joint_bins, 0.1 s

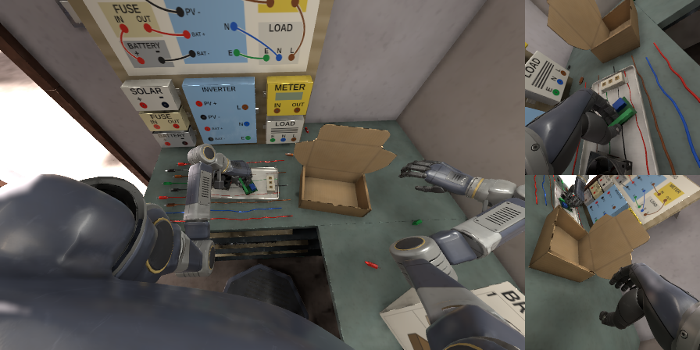R joints 24 49 27 54 43 -105 -108, 586 -346 150, 42 24 -87, 25 90 37, 56, tips 15 12 124, 21 82 125, 4 82 126, -12 83 121, -27 85 109. L joints 25 11 -3 95 36 -93 -68, 437 237 29, 0 0 -100, -63 78 0, 5, tips 16 -35 124, 21 -56 126, 4 -54 125, -13 -51 122, -27 -51 109. Torso joints 615. Base. Head 20 55. Camera 101 25 664, 53 20 -83, 35 -94 0

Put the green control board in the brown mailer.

128 128 128 128 128 128 128 148 128 128 128 128 128 128 128 128 128 128 128 128 128 128 128 124 133 126 133 129 121 136 0 128 128 128 128 128 128 128 128 128 128 128 128 128 128 128 128 128 128 128 128 128
